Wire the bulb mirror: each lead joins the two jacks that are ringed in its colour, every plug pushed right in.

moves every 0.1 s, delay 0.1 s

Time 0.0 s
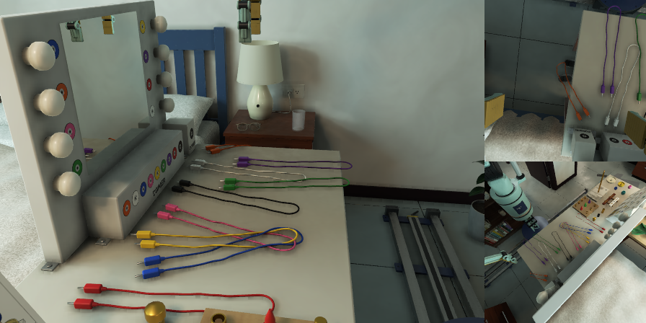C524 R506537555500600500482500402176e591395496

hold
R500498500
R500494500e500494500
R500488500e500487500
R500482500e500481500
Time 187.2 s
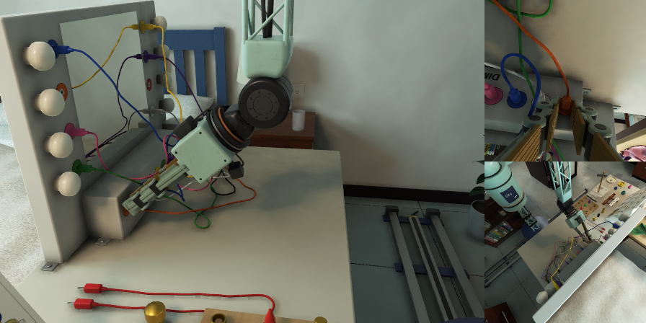C524 R446598428425564515481501402021e522427417

R505496499
R511490498
R520483496
R528479496
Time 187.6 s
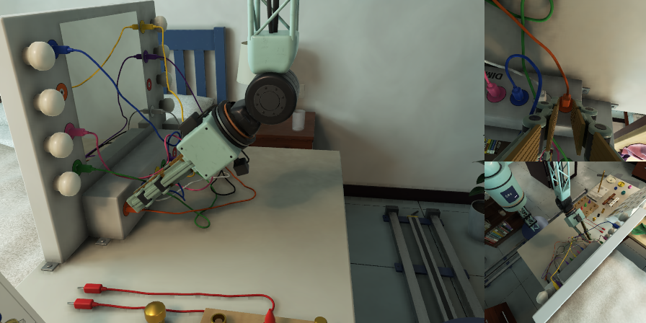C524 R451594427425564515481501402021e524422416

R537477495500502500500
R544477495500505500500
R548478495500506500500
R550480497501507499500
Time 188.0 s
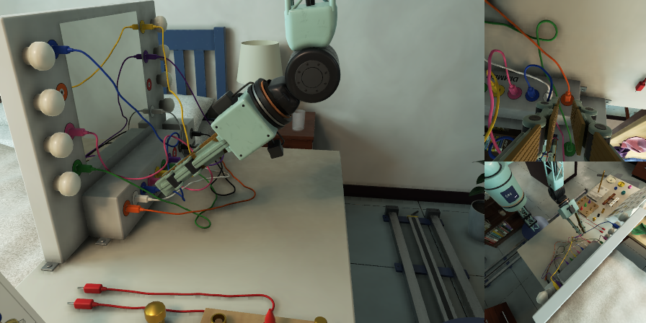C524 R469584425425564518477500403021e530412409

R550480502501509499500
R549481507501510500500
R545483520501512500500
R540487532501513500500
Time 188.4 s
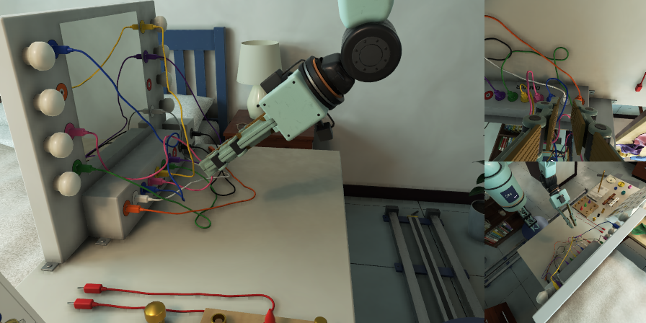C524 R493574430429564529462499408021e536404401

R530492542501513500500
R521496550501513499500
R515498554501513499500
R513499555501513500500
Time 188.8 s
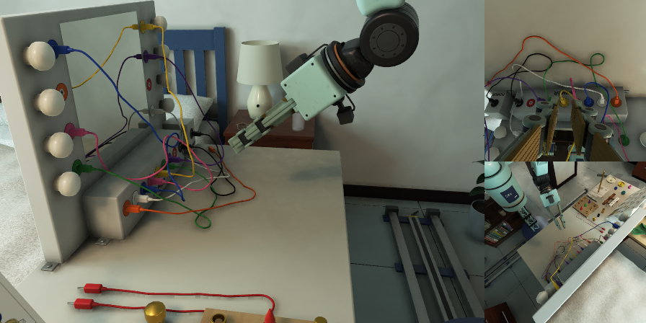C524 R501572449434564539448499415021e534402411

R510500555501512500500
R510501555502512500500
R511500555501512500500
R510500554501511500500
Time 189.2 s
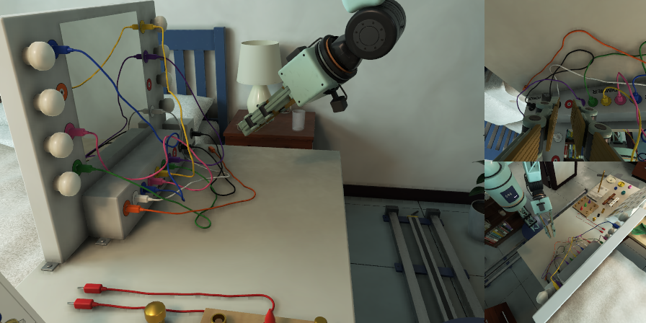C524 R506572476443564551433499426021e532402429

R509501555501511500500
R507502554501512500500
R502505554501512500500
R497508553501511499500
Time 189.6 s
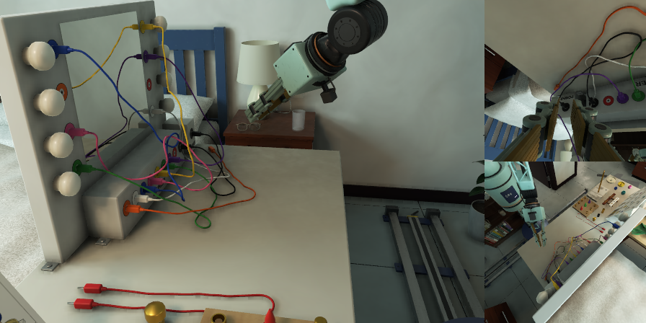C524 R508573497451564559423499436021e531403449

R490513551501511499500
R484516548501511500500
R477519544500510501500
R473522540500508500500
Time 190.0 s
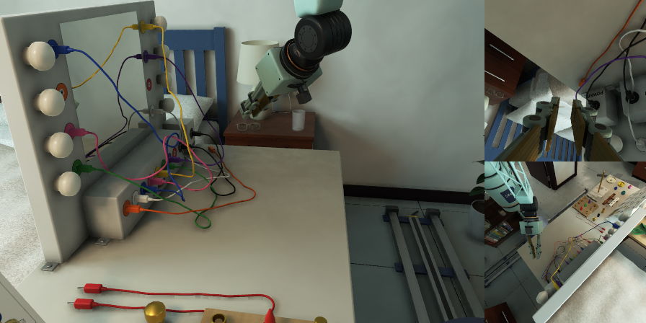C524 R502581519461564566414500449021e530408464

R470522533500506500500
R470521525500505500500
R477515517
R486510510500501501500
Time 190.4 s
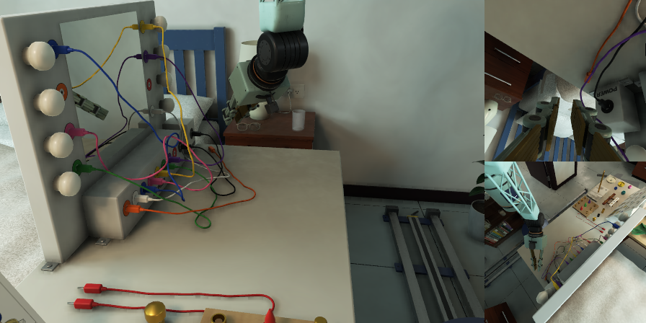C524 R489590532467565569410501457021e528417471

R493504504
hold
hold
hold
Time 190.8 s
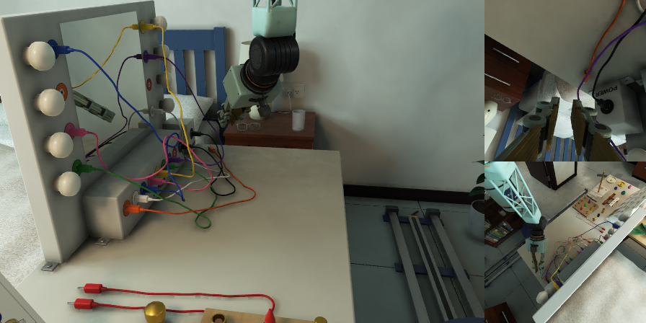C524 R488590532467564569410500457021e527418471

hold
hold
R502507499
R504515499
R505525500
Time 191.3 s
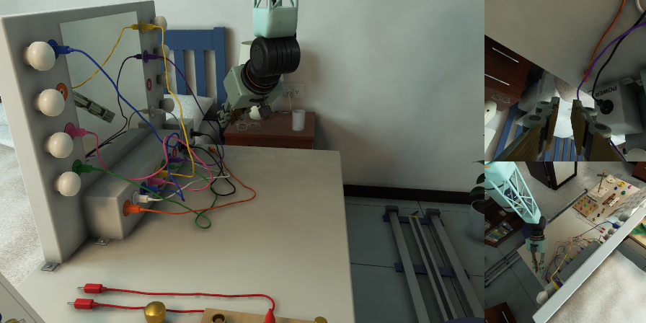C524 R489592532467564569410500457021e526421472

R504530500
R494527502
R483520503
R480512501
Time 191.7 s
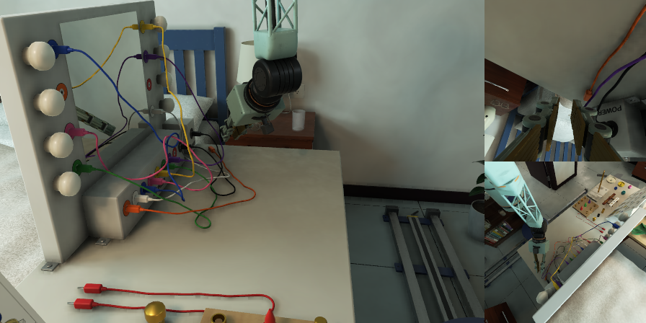C524 R488604533467564569410500457021e522433473

R480507498
R481505497
R482505499
R487507503
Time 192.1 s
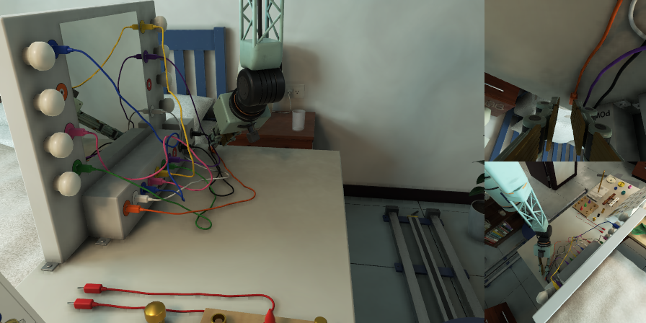C524 R479608532467564569410500457021e521436471

R493508507
R496508508
R497507506
R498505503
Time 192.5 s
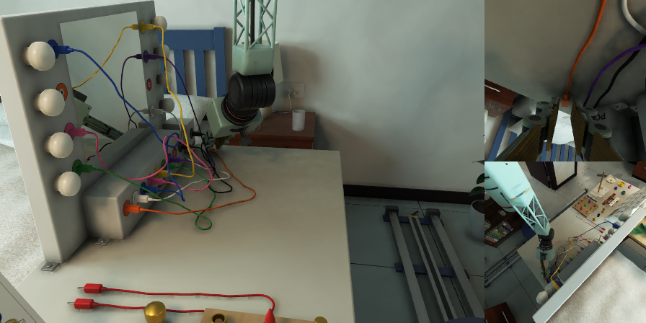C524 R476611535467564569410500457021e520440473

hold
R499500501
hold
hold
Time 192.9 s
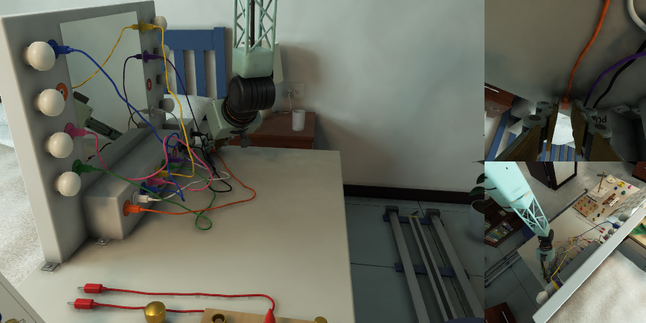C524 R476612535466564569410500456021e520441473

R500500500500500500479
hold
hold
hold
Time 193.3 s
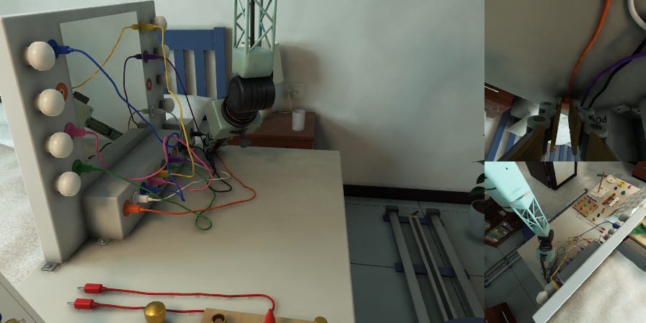C524 R476612535466564569410500456012e520441473

hold
hold
R506499500
R514498500500499500500
R525497501500497500500
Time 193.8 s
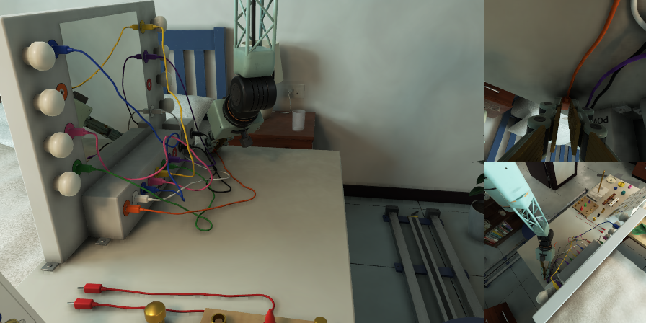C524 R479611535466564569410500456012e521440474

R534496501500496500500
R537490498500496500500
R535482494501495500500
R530471488501491499500
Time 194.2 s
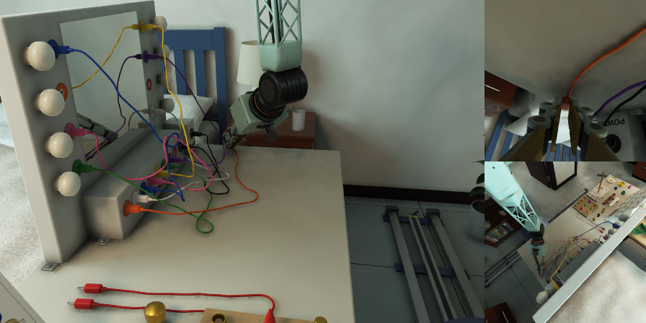C524 R494606534460564566414499449012e523434479

R524462483500487499500
R521457480500484500500
R519457478500482500500
R516459475500483500500
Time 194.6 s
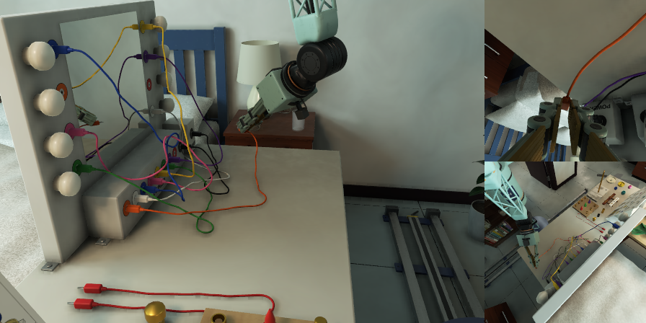C524 R504588525447564555428500431012e531418484

R513460470500485500500
R508462464500488500500
R503465461500490501500
R498468457501490501500
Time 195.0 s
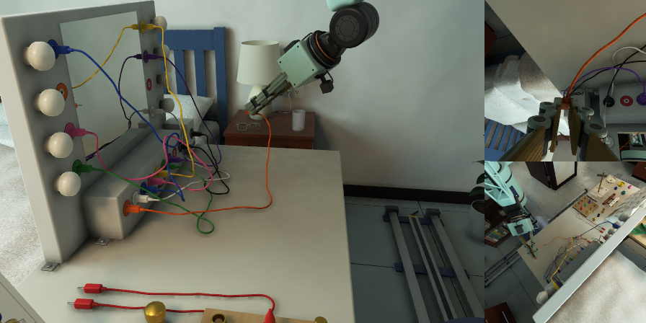C524 R508572510437564544442500418012e537402479

R495472455500489500500
R492474453500488500500
R492475453500488500500
R490477452499488500500
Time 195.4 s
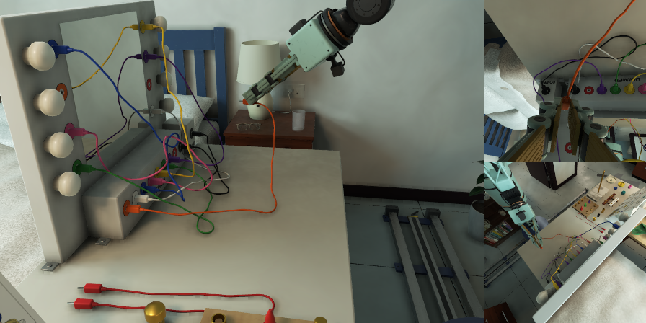C524 R506560490431564534456501410012e541390465

R489478451499489500500
R488480451499491500500
R486482450500494500500
R485484450500495501500
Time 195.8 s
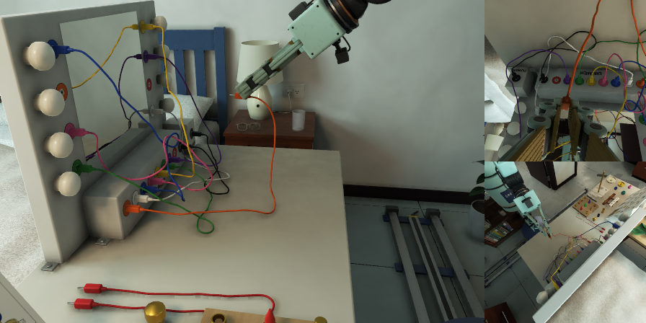C524 R501551468428564525467500405012e547380448

R485485450500496501500
R484488451499496500500
R482490450499495500500
R482491451499494500500
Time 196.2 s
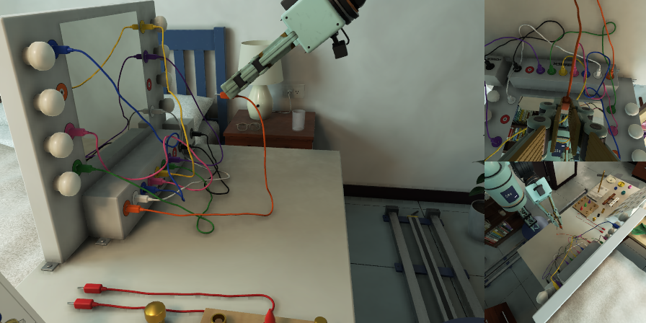C524 R493546446426564521473500404012e552374428

R481491451499494500500
R478490452499495500500
R474491455500496500500
R466492464500497500500
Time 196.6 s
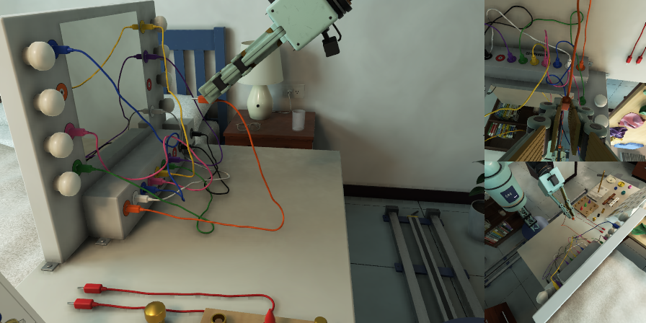C524 R483542425425564517479501402012e557370413

R458492474499497500500
R451494487
R447495498
R447496506
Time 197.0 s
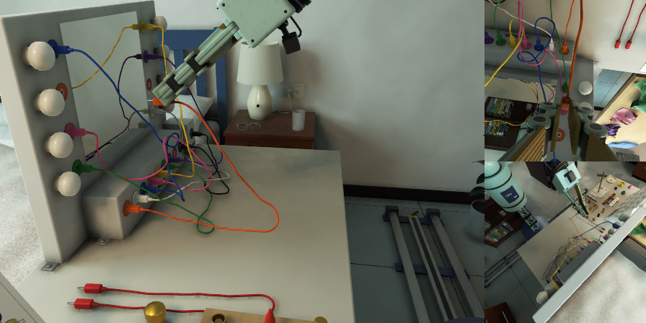C524 R463539418425565515480501402012e557371412

R449496509
R456497510
R463498510
R468498511
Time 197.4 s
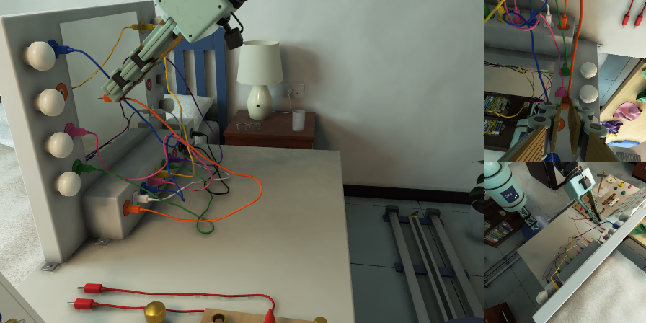C524 R443538421425565514481500402012e552375417

R472498511
R478500510
R485500508
R492499505
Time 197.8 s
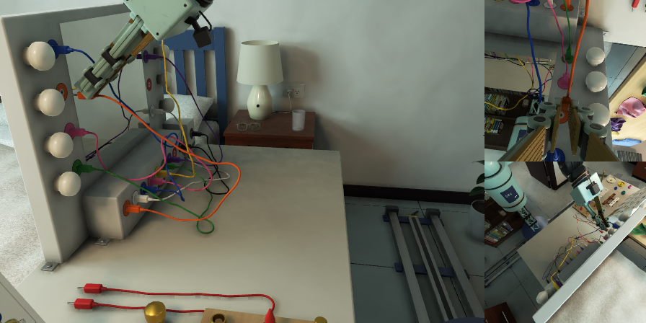C524 R433538424425564514481500402012e549378420

hold
hold
hold
hold
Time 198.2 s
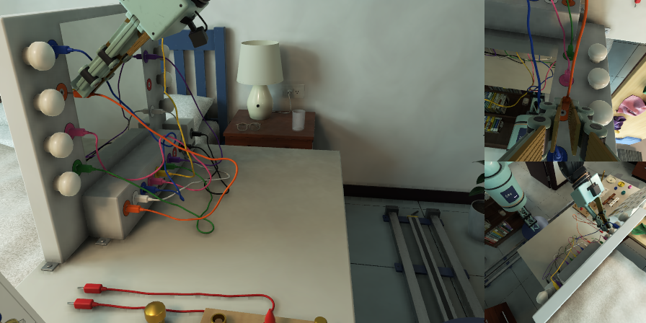C524 R432537425424564514481500402012e549378421

hold
hold
hold
hold
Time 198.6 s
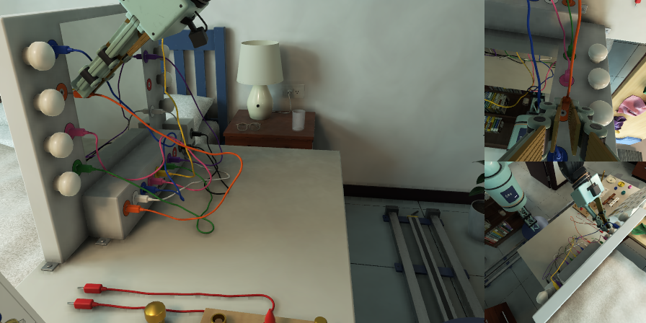C524 R432538425424564514481500402012e549378421

hold
hold
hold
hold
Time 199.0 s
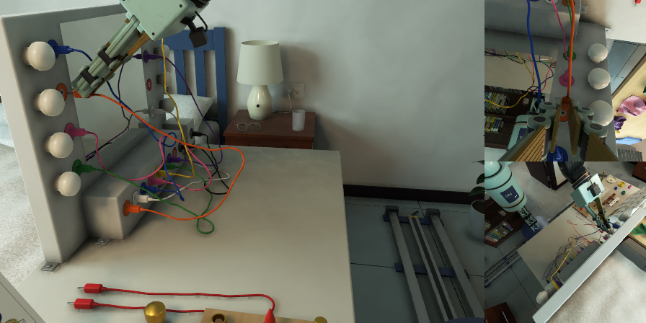C524 R432537425424564514481500402012e549378421

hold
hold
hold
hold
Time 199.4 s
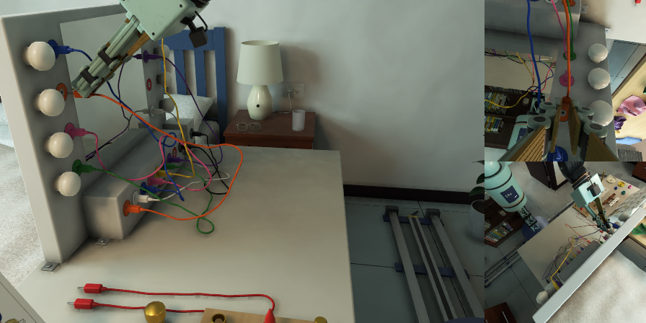C524 R432537425424564514481500402012e549378421

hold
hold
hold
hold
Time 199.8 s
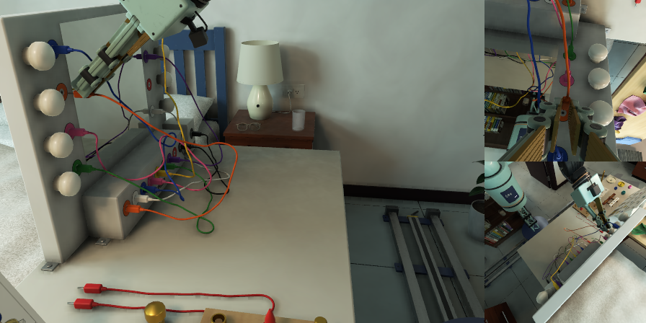C524 R432537425424564514481500402012e549378421

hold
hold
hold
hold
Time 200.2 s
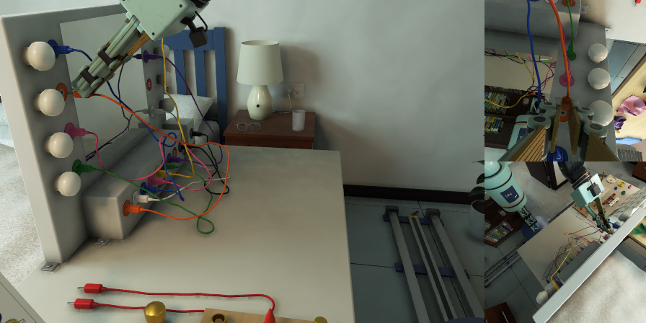C524 R432537425424564514481500402012e549378421

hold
R499500500
R497500501
R495500502
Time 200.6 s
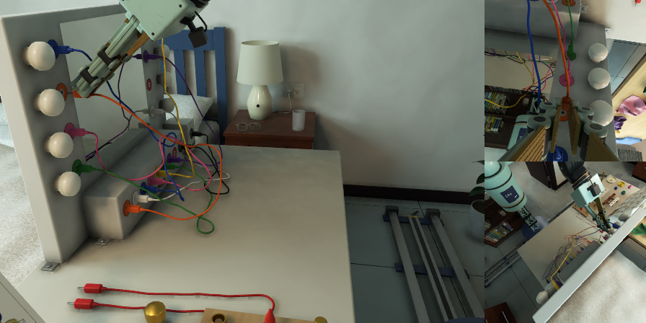C524 R432538425425564514481500402012e549378421

R494499502
R495499501
R495500501
R495500501
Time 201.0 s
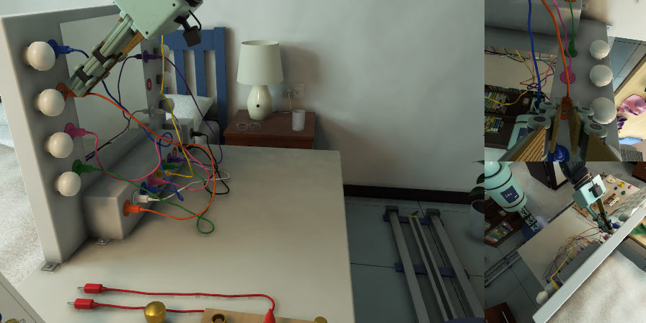C524 R429537426425564514481500402012e548379421

R495500501
R495500501
R494500501
R494500501
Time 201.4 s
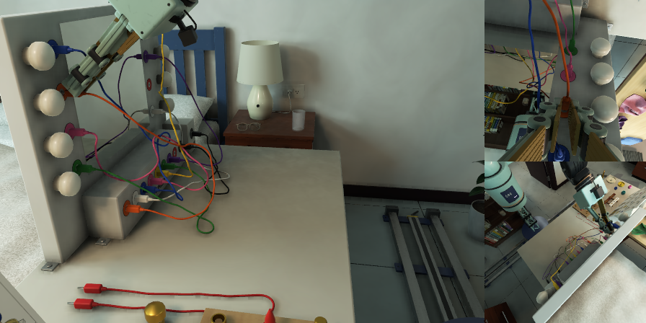C524 R427537426425564514481500402012e548380422

R494500501
R493500501
R492500501
R491500502
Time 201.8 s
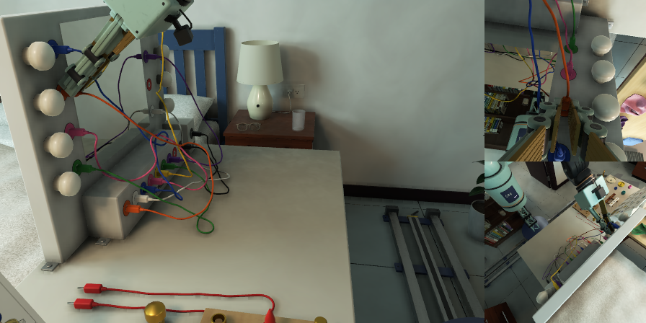C524 R426537426425565514481500402012e547380422

R491500502
R490500502
hold
hold
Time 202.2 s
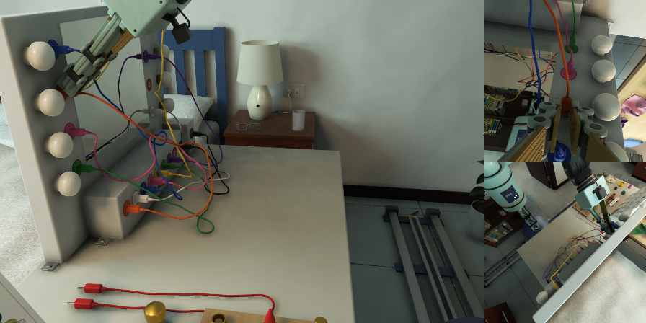C524 R426537427426566514482500402012e547380423

R495501500
R499501500501501502510
R500500500501501502509
R500500500500500501500
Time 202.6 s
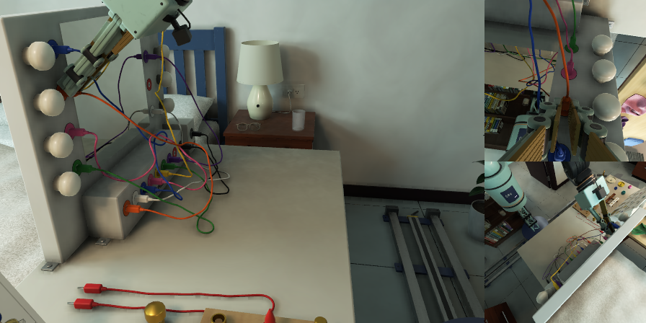C524 R426537427425564515481500402014e547380422

hold
R501500499
R505497498
R511493498
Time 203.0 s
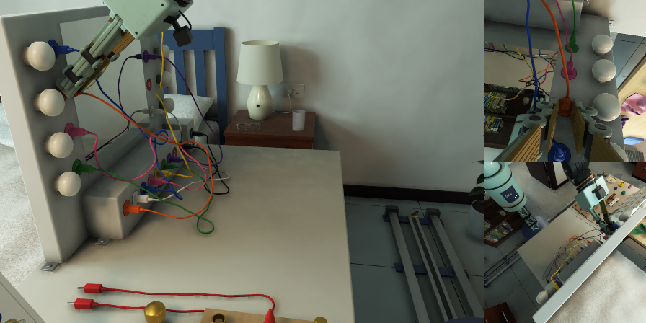C524 R426537426425564514481500402021e548380422

R522489496
R530488494
R537494492
R541504491500500499500
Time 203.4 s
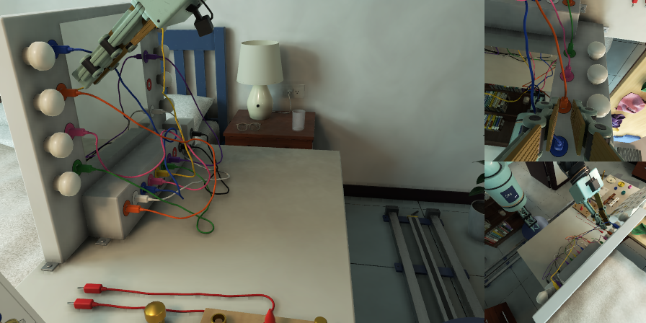C524 R439533424424564514481500402021e554373420

R542515488500499498500
R542524486
R535532480500499497500
R526536473500498496500
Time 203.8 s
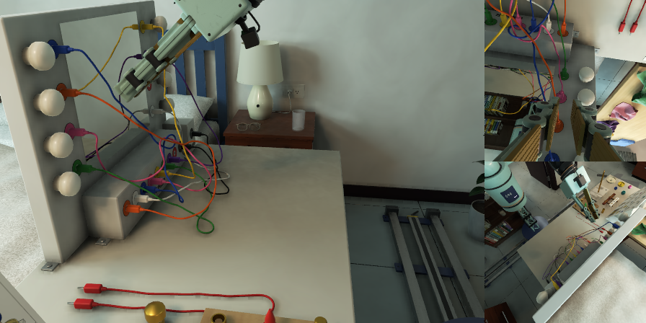C524 R456542417425565512483500401021e554374414

R514537467500498496500
R504538464500498497500
R498538463500498497500
R495538464499498497500
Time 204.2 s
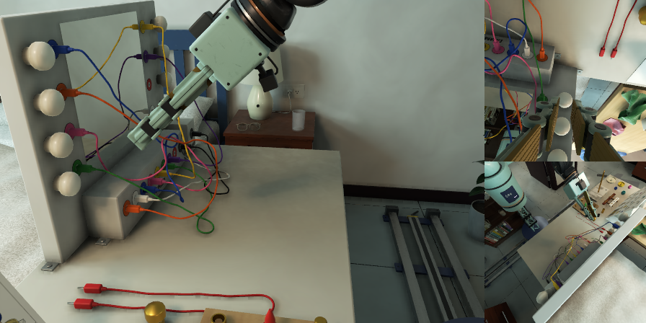C524 R459558402428568511486501401021e547386401

R490538467499498497500
R485539471499497497500
R480540476499497497500
R475539481499497497500
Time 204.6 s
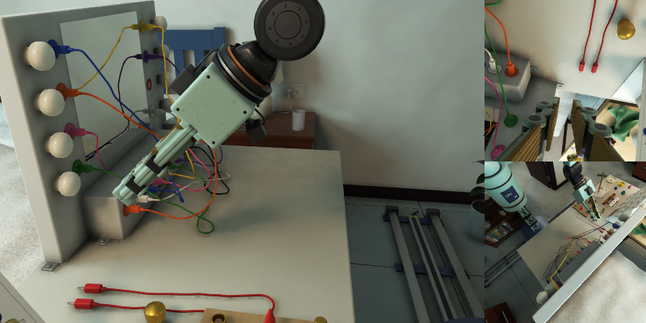C524 R453576389430571509489501401021e540401391

R472537487
R473531493499498499500
R480521497
R487512500
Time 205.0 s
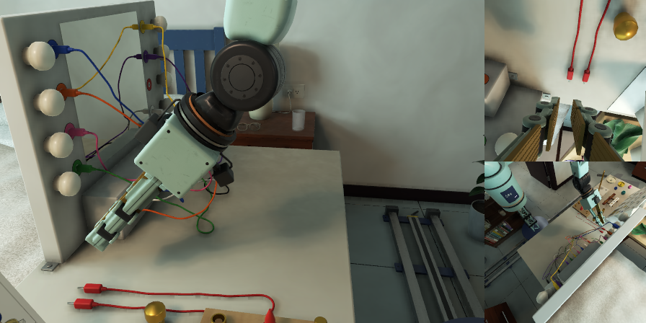C524 R442590384432573508490501401021e533415390

R494505501
hold
hold
hold
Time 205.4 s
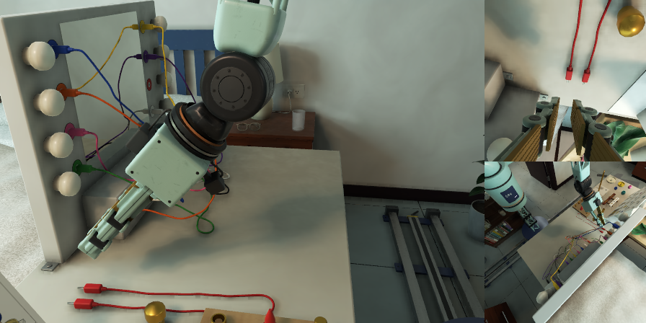C524 R441591384432573507491501400021e532417390

R499505500
R499511500
R498520500500499500500
R497527500
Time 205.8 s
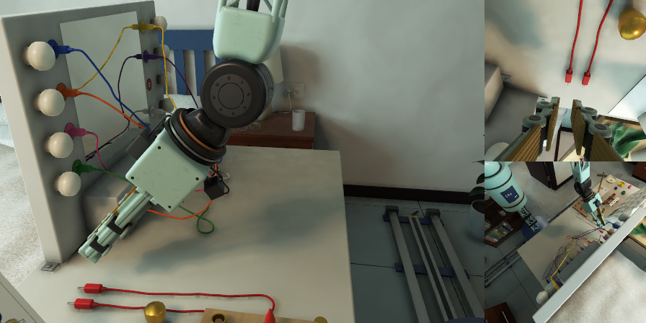C524 R440596385432573506491501400021e531421390

R493529500
R492526501
R495520501
R499516500
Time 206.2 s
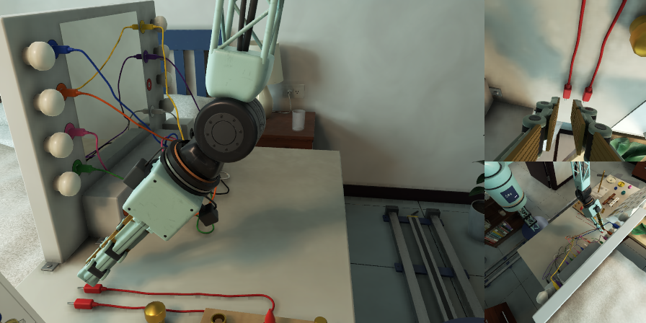C524 R437607385432573506491501400021e527432390

R499511499
R500508500
R500505500
hold
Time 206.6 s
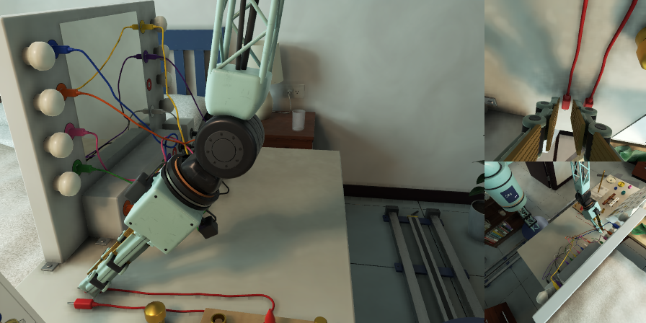C524 R437611385432573506492501400021e526436390

R500501500
R501500500500499500479
hold
hold
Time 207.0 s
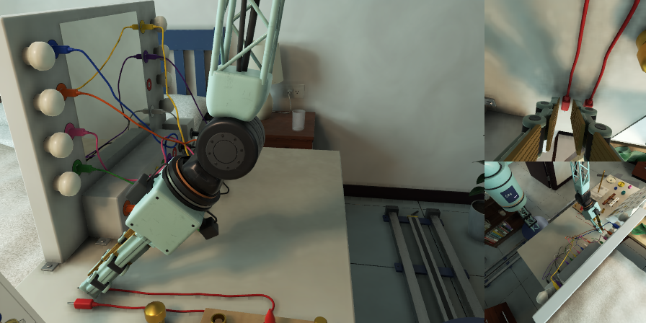C524 R437611385432573506493501400013e525436390

hold
hold
hold
R500494500
R502486501
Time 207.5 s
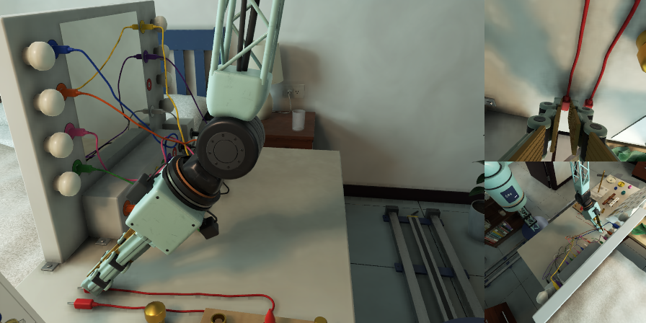C524 R437610385431573505493501400012e526435390

R505474501500501500500
R508467501
R516465503
R525468506
